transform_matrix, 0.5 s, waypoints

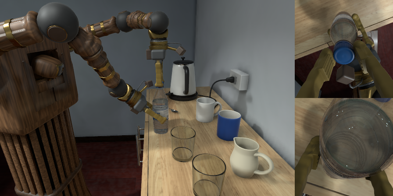R 540 103 74, 71 29 -64, 37 -93 0, 59. L 542 104 220, 0 0 -100, 10 -99 0, 30. Camera 679 -572 413, -25 90 -35, 97 25 -5
right matrix: 0.597 0.371 0.711 0.540 0.237 -0.929 0.285 0.103 0.767 -0.002 -0.642 0.074; gripper: 0.059
left matrix: 0.995 0.102 -0.002 0.542 0.102 -0.995 -0.002 0.104 -0.002 0.002 -1.000 0.220; gripper: 0.030

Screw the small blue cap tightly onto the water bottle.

right matrix: 0.589 0.393 0.706 0.539 0.249 -0.920 0.304 0.104 0.769 -0.003 -0.640 0.074; gripper: 0.055
left matrix: 0.997 0.078 -0.003 0.542 0.078 -0.997 -0.001 0.105 -0.003 0.000 -1.000 0.215; gripper: 0.001
